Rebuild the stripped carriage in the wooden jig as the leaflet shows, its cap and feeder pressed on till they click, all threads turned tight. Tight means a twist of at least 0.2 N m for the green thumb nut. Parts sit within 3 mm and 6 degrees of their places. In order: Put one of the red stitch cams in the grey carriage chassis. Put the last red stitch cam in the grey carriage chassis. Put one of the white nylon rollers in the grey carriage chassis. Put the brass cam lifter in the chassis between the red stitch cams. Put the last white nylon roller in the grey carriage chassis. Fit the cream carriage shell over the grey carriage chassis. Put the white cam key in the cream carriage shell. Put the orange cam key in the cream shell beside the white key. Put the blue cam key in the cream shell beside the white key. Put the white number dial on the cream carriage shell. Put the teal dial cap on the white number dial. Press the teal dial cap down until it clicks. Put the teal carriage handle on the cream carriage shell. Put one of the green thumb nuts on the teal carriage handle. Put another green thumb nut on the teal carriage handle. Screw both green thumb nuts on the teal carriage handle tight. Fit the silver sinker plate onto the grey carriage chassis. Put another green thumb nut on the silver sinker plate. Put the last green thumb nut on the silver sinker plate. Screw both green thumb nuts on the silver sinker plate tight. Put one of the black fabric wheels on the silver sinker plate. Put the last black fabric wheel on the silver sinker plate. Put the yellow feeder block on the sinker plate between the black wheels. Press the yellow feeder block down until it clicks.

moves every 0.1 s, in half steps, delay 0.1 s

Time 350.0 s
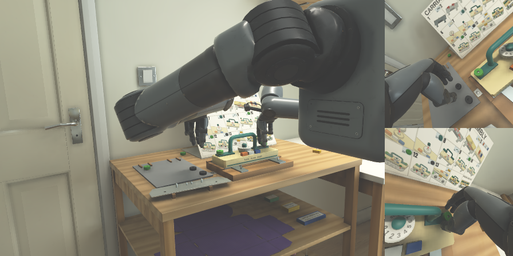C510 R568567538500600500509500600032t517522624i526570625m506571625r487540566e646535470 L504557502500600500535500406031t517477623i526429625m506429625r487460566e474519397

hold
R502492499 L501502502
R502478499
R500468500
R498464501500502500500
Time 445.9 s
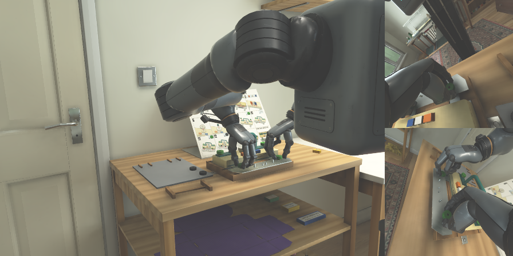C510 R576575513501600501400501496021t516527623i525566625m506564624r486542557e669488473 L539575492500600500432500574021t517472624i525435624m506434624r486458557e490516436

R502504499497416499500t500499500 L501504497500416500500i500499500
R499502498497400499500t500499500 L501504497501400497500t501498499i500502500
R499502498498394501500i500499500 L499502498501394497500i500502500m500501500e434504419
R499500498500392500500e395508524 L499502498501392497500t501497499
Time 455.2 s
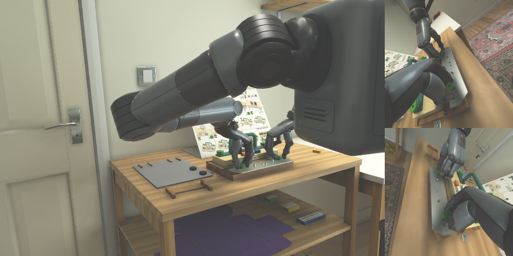C510 R576575513500600500400500509017t516530623i525564625m506561623r486543557e669487473 L539575492499600499425499434022t518472623i525434624m506433624r487458558e470522405

L502502499503464501500t500493499i500503499m500503499
Rt505521493 L502502499501512502500t502482495i499510498m500510497r500500502
Ri499486495m500493497 L502502499501554502500t503472490i499515496m500514495r500500497
Rt505520493 L499502498500576500500t503472489
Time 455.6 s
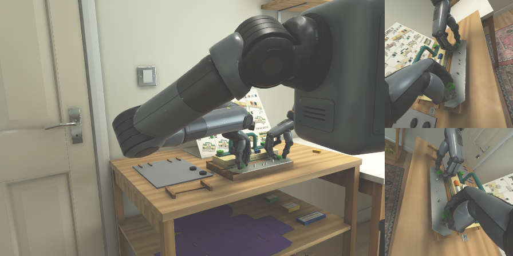C510 R576575513500600500400500509017t516530623i525564624m506561623r486543557e669487473 L539575492500600500446500416019t517470623i525435624m506435624r487460566e471527401

L499502498500580500500t503471488i499514495m500513495r500500497e494456541
L500502500500558500500i499515495r500500497
L502500499t503472489
Lt503473489i499514495m500512495r500500497
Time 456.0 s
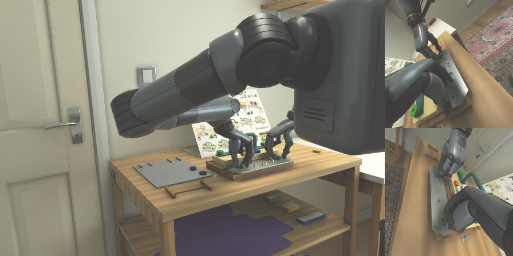C510 R576575513500600500400500509017t517530623i525564624m506561623r486543557e669487473 L539575492500600500412500453016t517469623i525436624m506436624r487460561e470519408

L502502499500502500500t502475490i499513496
Lt501482494i499509497m500508497r500499498
hold
Rt504519494i499487496 Lr500499499
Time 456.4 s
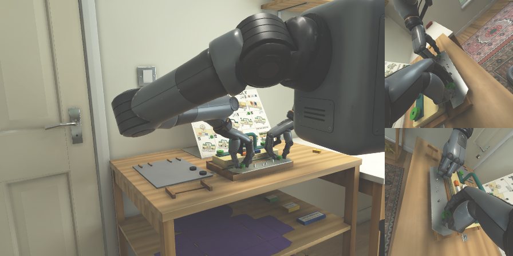C510 R576575513500600500400500509017t517529623i525564624m506561623r486543557e669487473 L539575492500600500410500456017t517469623i525436624m506436624r487460558e470519409

Rt502509498i499494499m500497499 Lt502480493i499510497r500499499
Rt500499500i500501500m500501500 Lr500499499
Rt500499500 Lt502479493m500509497r500498499
Rt500499500i500502500m500501500 Lt501480493
Rt500498500i500502500m500502500 Lt501479493
Rt501497500i500503500m500504500 Lt502476491i499512496m500511495
Lt502473490i499514496m500512495
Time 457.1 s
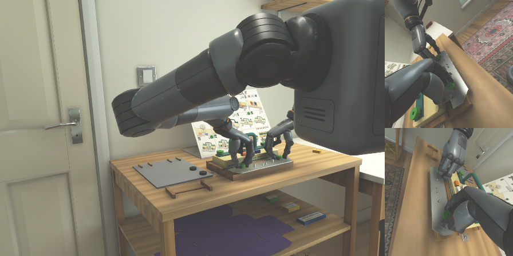C510 R576575513500600500400500509023t516526623i525567625m506564624r486543557e669486473 L539575492500600500410500455017t517470623i525436624m506436624r486457556e470519409

Ri500501500 Lt503471488i499515495m500513494
Rt500499500m500502500r500499504 Lt502476491i499512496m500511495
Rr500499505 Lt502479493i499510497m500509496
R502502499500480500500m500502501r500499505e503518501 L502502499500508500500t502478492m500510496
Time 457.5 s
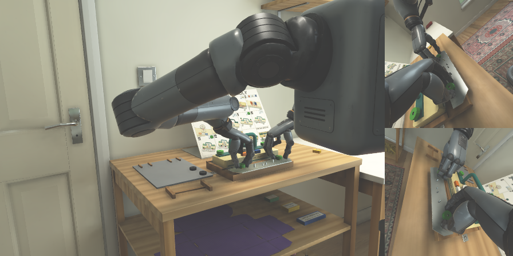C510 R576575513500600500400500509028t517524623i526569625m506568624r487542559e669486473 L539575492500600500410500455017t516470623i525436624m506436624r486457556e470519409

R502504499500450500500r500499505 L502502499500520500500t502480493m500508497
R502504499500430500500r500499504 L502502499498528501500t502479493m500509497
R500502500500418500500r500499504 L502502499498534501500t503476491i499511496m500511495
R499500498497412499500 L502502499500538500500t503473490i499513496m500512495
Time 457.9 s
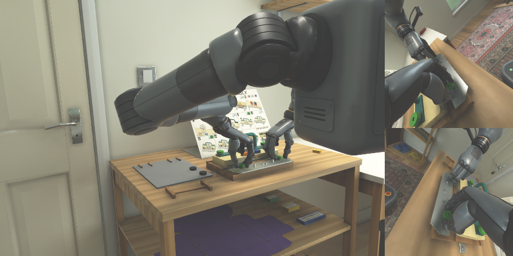C510 R577575513500600501404500471029t517524623i526569625m506569625r487541565e667493474 L539575492500600500405500470017t516470623i525436624m506436624r486457556e471519411

R499500498497410499500 L502502499500538500500t504471488i499514495m500513494
R500502500500422500500i500501500e425512520 L502502499500532500500
R500502500500456500500 L502502499500520500500
R500500500499486498500
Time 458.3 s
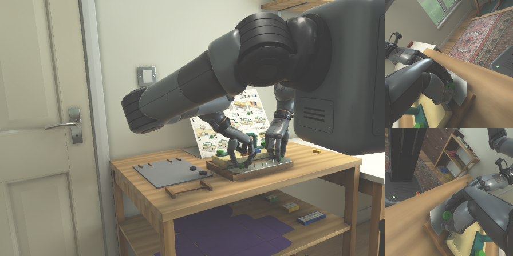C510 R577575512499600500434500425029t517524623i526569625m506569625r487540567e653500478 L539575492500600500400500493016t516469623i525437624m506436624r486457556e474519416

Lt504472489m500512495
R502502499t500504500i500496500m500496500 Lt503473490i499513496
Rt500509500i499490500m500490500 Lt504471488i499514495m500513495
Rt500502500i500499500m500499500
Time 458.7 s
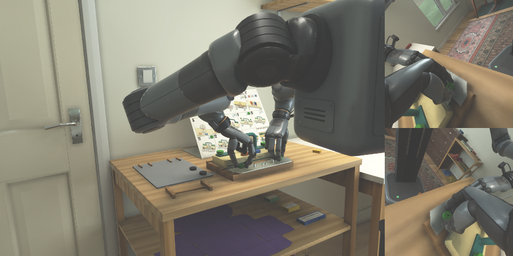C510 R577575512500600500439500421025t517526623i525568625m506567625r487540567e650500478 L539575492500600500400500496016t516470623i525437624m506436624r486457556e474519417

Rt501509497i500497498m500498498r500500498
Rt502520493i500493497m500493496r500500497
Rt503529489i499487496m500488494r500500497
R499500498500504500500m500488495r500500497 L504502498500504500500
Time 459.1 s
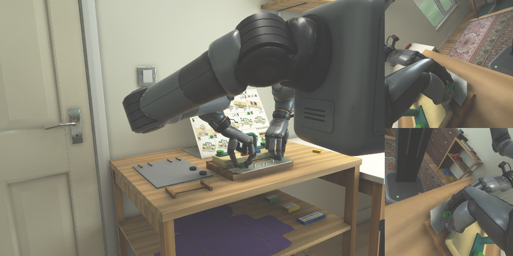C510 R577575513500600500439500421018t517530623i525564624m506564624r487541564e651500478 L539575492500600500400500496016t516470623i525437624m506437624r486457556e474519417

R499500498500518500500i499488496m500487495r500500497 L503502496500518500500
R499500498500532500500t503527490r500500497 L504502498500532500500
R499500498501538502500m500487495r500500497 L504502498498538501500
R499500498501538502500 L504502498498538501500
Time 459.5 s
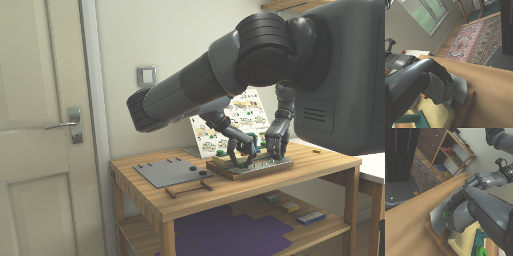C510 R577575513500600500427500432017t517530623i525563624m506564624r487541561e654500478 L539575492501600500401501512016t516470623i525437624m506437624r486457556e476519420

R499500498500538500500t503527489r500501497 L503502496501538502500
R499502498500538500500 L503502496501538502500
R499500498500538500500e531478491 L503502496498540501500
R499500498501538502500r500501499 L503502496498540501500
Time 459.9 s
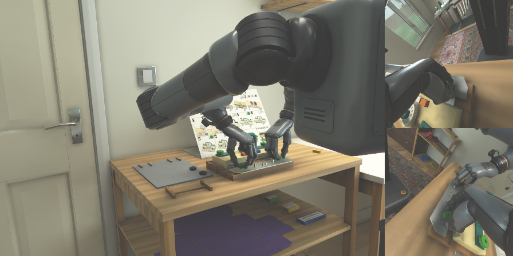C510 R577575512500600500410500456017t517531623i525563624m506564624r487541557e662498476 L539575492500600501408500539016t516470623i525437624m506437624r486457556e480519426

R500502500501538502500 L503502496498538501500
R500500500502538499500 L503502496500538500500
R500500500502538499500e521472492 L503502496500538500500
R500500500500538500500 L503502496499538503500
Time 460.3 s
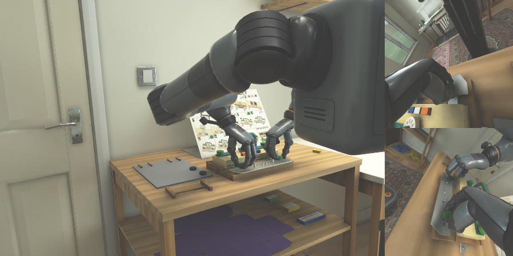C510 R577575512501600500402500483017t517531623i525563624m506564624r486542557e667494474 L539575492501600500423501563016t516470623i525437624m506437624r486457556e486518432

R500500500500538500500e512468496 L503502496499540503500
R500500500502532499500 L500502496500534500500
R499500498501518502500 L500502496500520500500
hold
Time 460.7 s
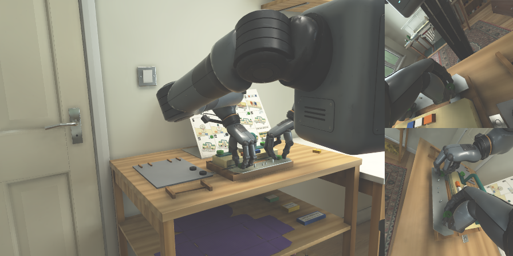C510 R576575512500600500400500507017t517531623i525563624m506564624r486542557e670489473 L539575492501600500441500581016t517470623i525437624m506437624r486457556e491516436

hold
Rt502518494i499492497m500491496 Lt502480494i499508498m500507497
Rt500504499i500498499m500498499 Lt500495499i500502500m500502500
Rt500499500i500501500m500501500 Lt500501500i500499500m500499500
Rt500499500i500501500m500501500 Lt500501500i500499500m500498500
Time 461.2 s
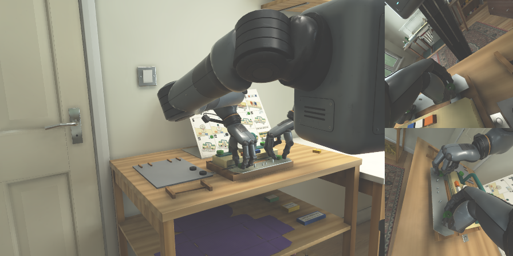C510 R576575512499600500400499508019t517529623i525564624m506565624r486542557e670489473 L539575492500600500442500582019t517472624i525437624m506437624r486457556e491516437

Rt500499500i500502500m500502500 Lt500500499i500498500m500498500
Rt500499500i500502500m500502500 Lt500501499i500497500m500497500
R502502499t500498500i500503500m500503500 Lt500503499i500496500m500496500r500501502
Ri500501500m500501500 Lm500496500r500502506
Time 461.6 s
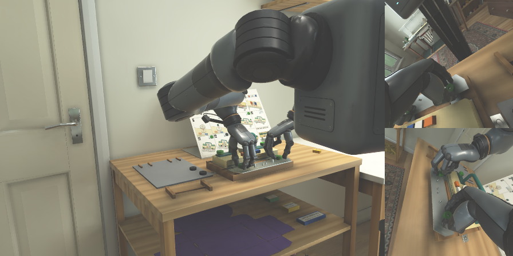C510 R576575512499600500400500508023t517527623i525566624m506568624r486542557e670489473 L539575492500600500442500582024t517475623i525434624m506434624r486457556e491516437

Rt500497500r500499502 Lt500501500i500497500r500503506
Ri500501500m500501500r500499505 Lr500502507
R500502500499492498500i500502501m500501500r500499505 L500502500500490500500
R500502500501464497500r500499506e496532502 L500502500500464500500r500500503
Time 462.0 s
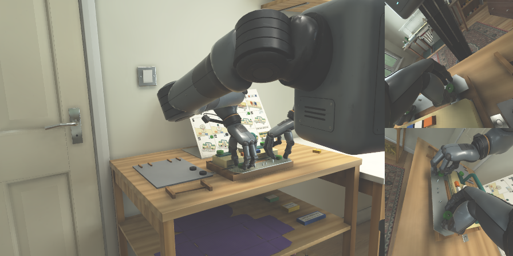C510 R577575512500600500400500508028t517525623i525568624m506569624r487541560e670489473 L539575492500600500442500581029t517477623i526431624m506431624r487460564e491516437

R500504500499438498500r500499505e486560503 L500502500500438500500r500500502e458502465
R499502498498422501500 L498502501499422498500
R500500500498408501500r500500502 L498500501501408497500
R499504498500398500500 L499506498502398499500
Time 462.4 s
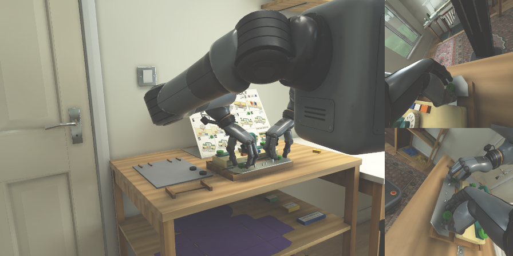C510 R577575513500600500408500461029t517524623i526569625m506570624r487540566e667498474 L539575492500600499411500545029t517477623i526431624m506431624r487460567e484517430

R496502500500394500500e398514525 L500502500502394499500e439498419
R498500501499394498500 L500502500503394496500
R498500501499394498500e388494514 L499502498503396496500
R498500501499410498500 L504502498503412496500e482526437
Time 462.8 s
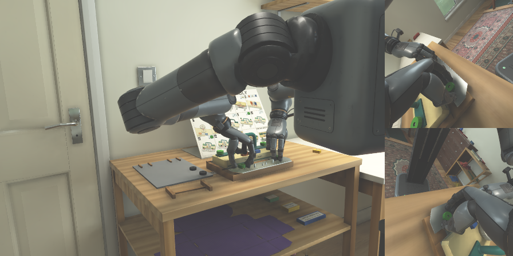C510 R577575513499600500454500411029t517524623i526569625m506570624r487540567e647504478 L539575492499600499403499477029t517477623i526431624m506431624r487460567e472518414

R498500501501448497500 L505500497503450496500
R501502502 L504502500502484499500
Rt500501501
Rt500499500i500496500m500496500 Lt500497500i500503500m500503500
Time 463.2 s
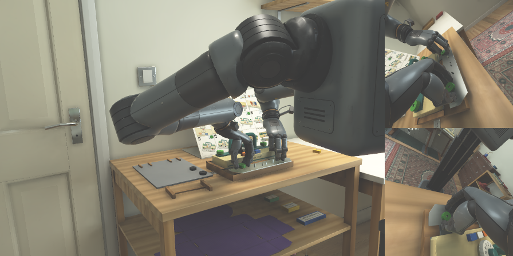C510 R576575512499600500495500400030t517523623i526569625m506570624r487540567e634503479 L539575492500600500420500440029t517477623i526431624m506431624r487460567e470522405

Rt500499500i499490500m500491500 Lt500492500i499508500m500509500
Rt500503500i500499500m500499500 Lt500490500i499510500m500510500
Rt501514498i500497499m500498499r500500499 L499502498t500492500i500504500m500505500
Rt502525494i499492497m500493497r500500497 Lt501495499i500502499m500503498r500500499
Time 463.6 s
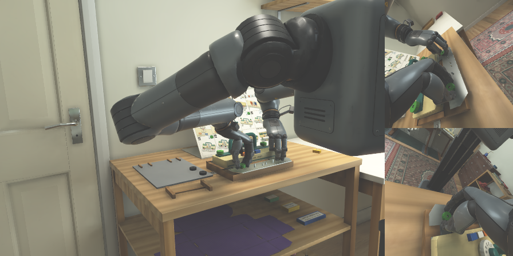C510 R577575513500600500494500400024t517524624i525564625m506565624r487540566e634503479 L540575492500600500420500440019t516472624i525436625m506436625r487460567e470522406

Rt504533488i499486495m500487494 Lt502483494i499508497m500509495r500500497
Rr500500497 Lt504473489i499513495m500514493
Rt503530488i499486495m500487495r500500497 Lt504472489i499514495r500500497
R498500496500506500500r500500497 L500500500500506500500t504471489i499515495m500516494r500500497
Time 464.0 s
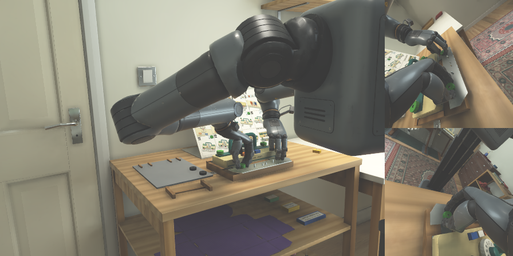C510 R577575513500600500494500400017t517530623i525562624m506563623r487540563e634503479 L539575492500600500420500440016t516470623i525437624m506437624r487460564e470522405

R498500496500526500500r500500497 L500502500500526500500r500500497
R500502496500544500500r500500497e544490502 L500502500500544500500r500500497
R499502498500552500500 L502502499500552500500t503471488r500500497
R499502498500554500500r500501498 L502502499500552500500
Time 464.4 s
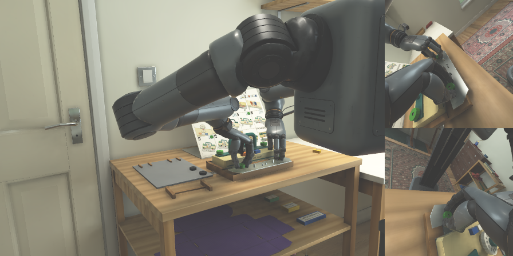C510 R577575513500600500477500403017t516530623i525562624m506564624r487540559e639503479 L539575492500600500411500455016t517470623i525437624m506438625r487460561e470521408

R499502498501554502500t504525491i499489496m500489495 L501502497498554501500m500514493r500499498
R499502498501552502500t504521493i499491497m500491496r500501499 L501502497498554501500
R500502500498552501500r500501499e554486491 L502502499498554501500
R500502500498552501500r500501499 L501502497500554500500r500499499
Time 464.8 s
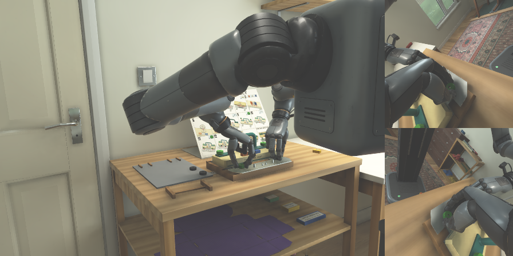C510 R577575512500600500437500423017t516530623i525562624m506564624r487542557e651502478 L539575492500600500400500499016t518470623i525438624m506438624r487459558e474520416

R500502500500554500500r500501499 L501502497501554502500
R502502499503554501500 L501502497499552503500
R502502499501552502500e547474487 L501502497498554501500
R502500499500552500500m500490496 L501502497498554501500t499471488m500513494r500499499
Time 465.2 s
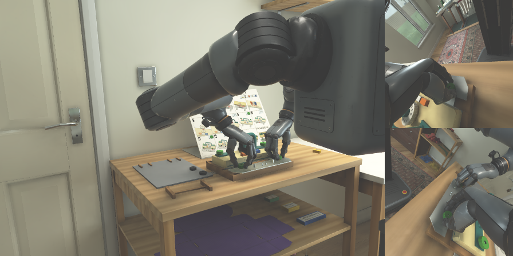C510 R576575512500600500411500454017t516530623i525563624m506564624r486543556e661500476 L539575492501600500407500537016t520470623i525437624m506439624r487458557e480519425

R501502502502554499500t505524491i499488496m500488495 L501502497499554503500
R501502502502554499500t506527490i499486496m500486495 L501500497499554503500
R503500501500554500500t506529489i499485495m500486494 L501500497499554503500
R503500501501546502500 L501502497501548502500t497471488m500512495
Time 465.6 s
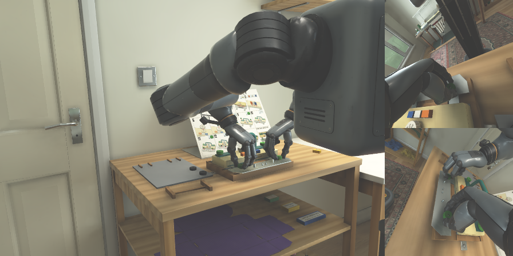C510 R576575512501600500400501492017t515531623i525563624m506564624r486543556e669494473 L539575492501600500429501570015t521470623i525437624m506440624r486457556e487518433

R503502501501526502500t507528489 L500502496501530502500
Lt494471488m500511495
hold
hold
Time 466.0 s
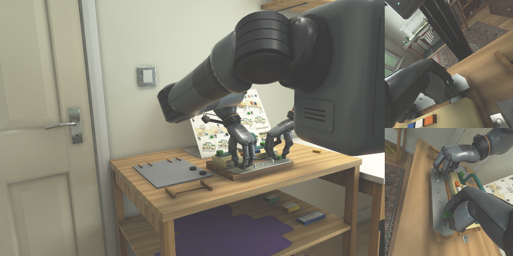C510 R576575512499600499400499508016t514531623i525563624m506564624r486543556e671491472 L539575492501600500442500581015t522470623i525437624m506440624r486457556e491517437

Rt506519494i499490497m500490496 Lt497481494i499510497m500507497
Rt501505499i500498499m500498499 Lt499495499i500502499m500502499
Rt500499500i500501500m500501500 Lt500501500i500499500m500499500
R501502502501502497500t500499500i500501500m500501500 Lt499501500i500498500m500498500
R501502502t501498500i500502500m500501500 L497502499t499501499i500498500m500498500
Rt501498500i500502500m500502500 Lt499501500i500497500m500498500
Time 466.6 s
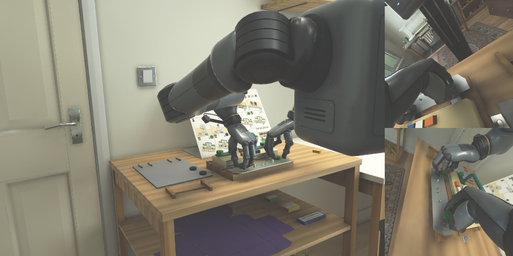C510 R576575512500600500400500509021t513529623i525565625m506567624r486543556e671491472 L540575492501600500442500582020t523474624i525436624m506439624r486457556e491517437

Rt501495500i500504500m500504500r500499502 Lt498504500i500495500m500493500r500501503
Rt502496500i500504500r500498506 Lt495504500m500491500r500502506
Rm500501500r500497507 Lt495501500m500494500r500503507
Rt502499500i500501500r500499506 Lm500498500r500501506
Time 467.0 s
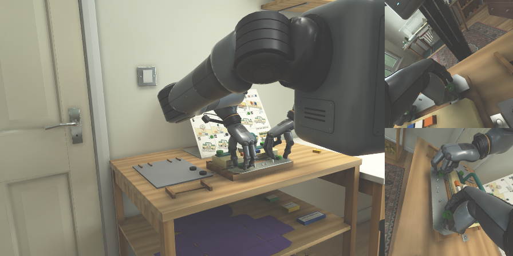C510 R577575512500600500400500509029t515525623i525569625m506570624r487541559e671491472 L539575492500600500443500582029t521477624i526431625m506432624r487459559e491517437

R500502500500490500500r500500504 L500502500500490500500m500501500r500500504
R500502500500464500500r500500503e496534500 L500502500500464500500r500500503
R499504498500438500500r500500502e482556505 L500502500500438500500
R499504498498422501500 L499504498502422499500r500500501e447508448
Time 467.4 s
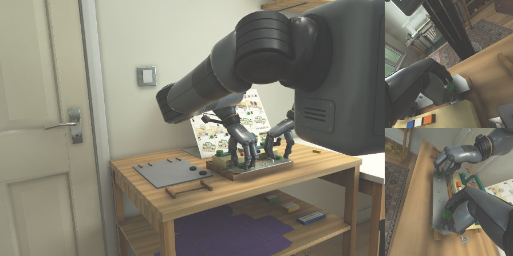C510 R577575513501600500400500502030t517524623i526570625m506570624r487540565e671494472 L539575492500600500437500578029t517476624i526430625m506430624r487460565e490517435

R497502499497408499500 L499504498501408497500
R497500499500414500500 L497502499501414497500
R496500497500450500500 L499502498501452497500
hold
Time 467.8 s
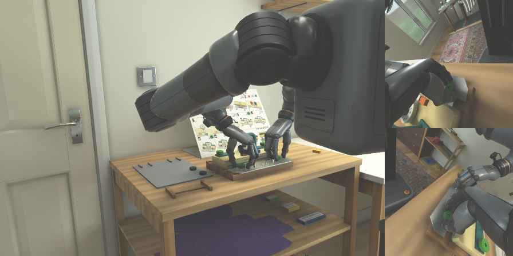C510 R576575512499600500420500440030t517524623i526570625m506570624r487540566e659503476 L539575492500600500402500522029t517476624i526430625m506431624r487460567e479520422

hold
Rt500504500i500496500m500496500 Lt500495500i500504500m500504500
R500502500t500509500i499490500m500490500 Lt500490500i499510500m500509500
Rt500504500i500496500m500497500 Lt500497500i500501500m500501500
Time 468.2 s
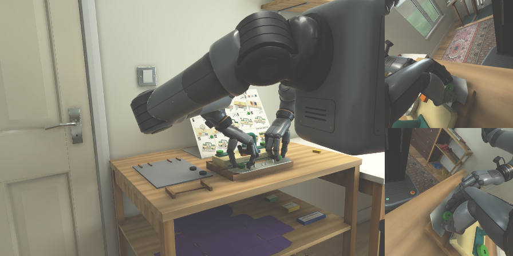C510 R577575512500600500425500434028t517524623i526569625m506569624r487540566e657503476 L540575492500600500401500516027t517475624i526431625m506432624r487460567e477520421

Rt501509498i500496499m500497498r500500499 L500502500t501490497i500502499m500501499r500500498
Rt502521493i500493497m500492496r500500497 Lt502480493i500506497m500506496r500500497
Rt503529488i499488495m500487494 Lt503472489i499511496m500511495r500500497
R499500498500504500500t503527490r500500497 L504500498500504500500r500500497
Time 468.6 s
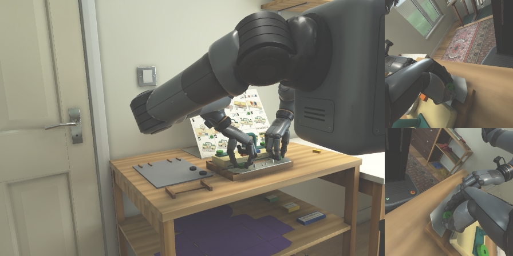C510 R577575512500600500424500434019t517529623i525563624m506565624r487540566e657503476 L539575492500600500401500516019t517471623i525435624m506435624r487460565e477520421

R497500499500516500500t503527489i499488496m500486494r500500497 L504500498500516500500t503472489i499513496m500512496r500500497
R497500499500528500500r500500497 L504500500500526500500r500500497
R499500498501532502500r500500497 L504500500500530500500t502473489r500500497
R498500501501532502500i499489496m500485494r500500497 L504500498500532500500t501472489r500500497
